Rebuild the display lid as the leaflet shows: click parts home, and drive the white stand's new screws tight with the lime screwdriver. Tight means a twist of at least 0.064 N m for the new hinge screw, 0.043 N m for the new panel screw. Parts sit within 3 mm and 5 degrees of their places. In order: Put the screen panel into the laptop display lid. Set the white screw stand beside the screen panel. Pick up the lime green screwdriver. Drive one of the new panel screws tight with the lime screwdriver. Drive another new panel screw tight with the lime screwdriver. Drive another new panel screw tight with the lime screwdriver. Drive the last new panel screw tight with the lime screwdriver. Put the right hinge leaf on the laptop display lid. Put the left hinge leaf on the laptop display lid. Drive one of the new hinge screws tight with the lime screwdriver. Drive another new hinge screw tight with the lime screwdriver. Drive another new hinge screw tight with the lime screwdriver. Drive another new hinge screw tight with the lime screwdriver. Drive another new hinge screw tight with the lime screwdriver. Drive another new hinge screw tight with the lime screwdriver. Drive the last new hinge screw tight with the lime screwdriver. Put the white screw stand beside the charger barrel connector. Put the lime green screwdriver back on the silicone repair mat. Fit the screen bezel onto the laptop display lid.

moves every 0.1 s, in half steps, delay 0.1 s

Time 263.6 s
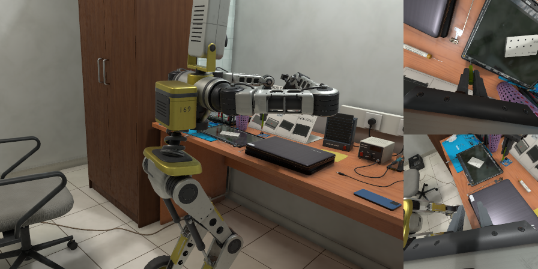C517 R580584622465571561587500550030e600551516 L589616709498600502407497537010e518559700

L498500499503378497500e497492503
L498500499501380498500
L500500500501380498500
L501500498503380499500
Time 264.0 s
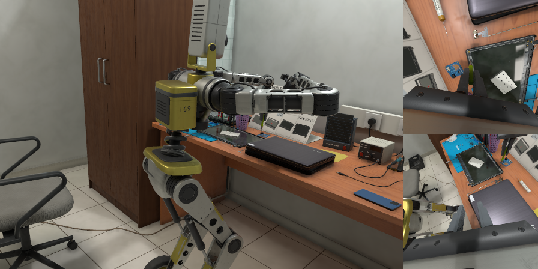C517 R580584622465571561587500550030e600551516 L589616709498600501414499450010e518558700

L500500500503380499500
L500498500503388497500
L500500500501428498500
L500500500500474500500
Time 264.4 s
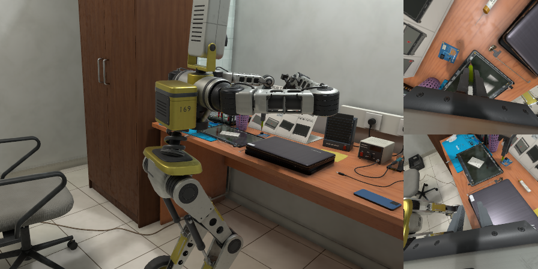C517 R580584622465571561587500550030e600551516 L589616709498600502479502402010e518558700

hold
L500500500
hold
hold
L500506500
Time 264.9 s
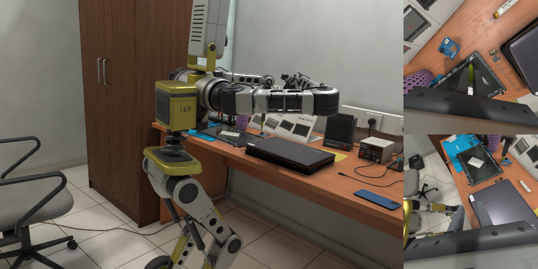C517 R580584622465571561587500550030e600551516 L589616709498600502483501401010e518558700

L500514500
L498516499
L500512500
L500508500
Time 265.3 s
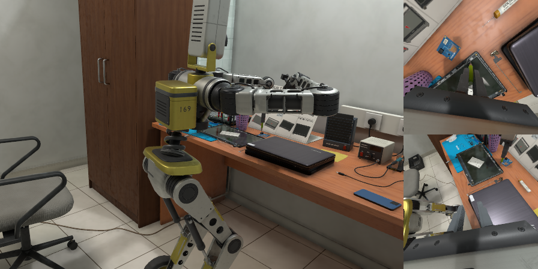C517 R580584622465571561587500550030e600551516 L589619709498600502483501401010e518559700

L500506500
hold
L499504502500508500500
L499504502500550500500
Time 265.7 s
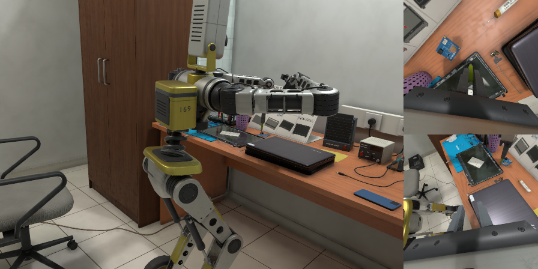C517 R580584622465571561587500550030e600551516 L589619709498600502481501402010e518560700

L499504502497594501500
L500504500497616503500
L500504500499620504500
L500504500499622502500
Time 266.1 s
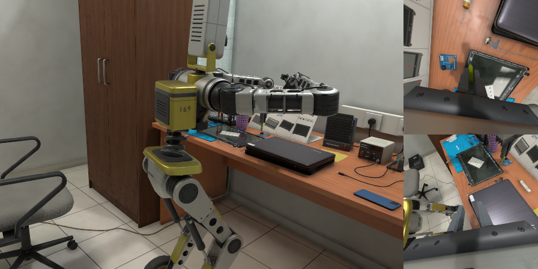C517 R580584622465571561587500550030e600551516 L589619709498600502417499444010e518560700

L500504500497622501500
L499504502497620501500
L499504502497620501500
L500504500497622503500
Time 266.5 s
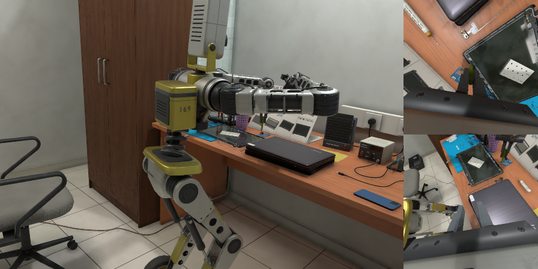C517 R580584622465571561587500550030e600551516 L588619709498600502405498530010e518560700

L502504501497622503500
L502504501497620501500
L500504500497620501500
L500504500497620501500
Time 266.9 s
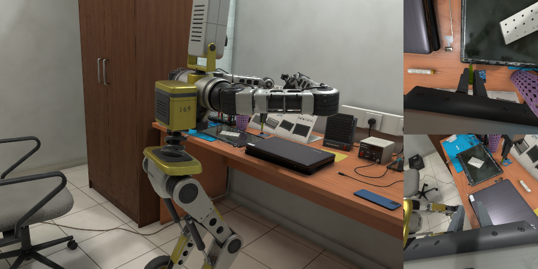C517 R580584622465571561587500550030e600551516 L589619709498600502464498593010e518560700

L500504500497622501500
L500504500497622501500
L500504500499622504500
L500504500499622504500
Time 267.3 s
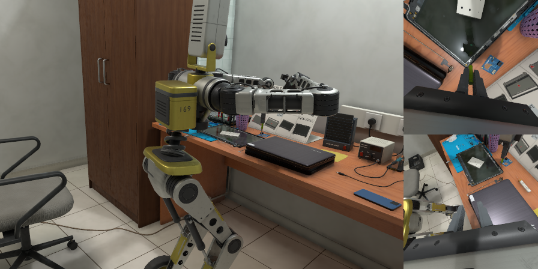C517 R580584622465571561587500550030e600551516 L589619709498600502551499586010e518560700

L500504500497620503500
L500504500497620503500
L500504500497622503500
L500504500497622503500
